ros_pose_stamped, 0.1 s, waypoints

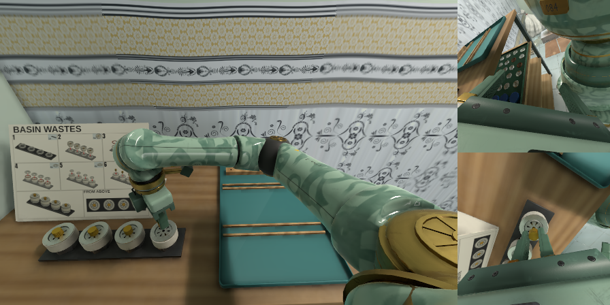R 510 -144 101, 0 -1 -100, -100 3 0, 19. L 272 37 -19, -35 -82 -45, -53 57 -63, 110. Base. Head -43 33. Camera 170 -60 504, 61 -57 -54, -68 -73 0
right_pose: {position: {x: 0.5098, y: -0.1436, z: 0.1005}, orientation: {x: 0.696, y: -0.718, z: 0.001, w: 0.004}}
right_gripper: {position: 0.0187}
left_pose: {position: {x: 0.2723, y: 0.0371, z: -0.0185}, orientation: {x: 0.164, y: -0.836, z: 0.434, w: 0.293}}
left_gripper: {position: 0.1100}
base: {forward: 0.0000, left: 0.0000, turn_left: 0.000}
head: {pan: -0.749, tilt: 0.575}

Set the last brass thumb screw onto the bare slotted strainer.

right_pose: {position: {x: 0.5106, y: -0.1414, z: 0.0992}, orientation: {x: 0.703, y: -0.711, z: 0.002, w: 0.002}}
right_gripper: {position: 0.0108}
left_pose: {position: {x: 0.2722, y: 0.0366, z: -0.0177}, orientation: {x: 0.159, y: -0.838, z: 0.435, w: 0.289}}
base: {forward: -0.0004, left: -0.0005, turn_left: 0.001}
head: {pan: -0.748, tilt: 0.583}
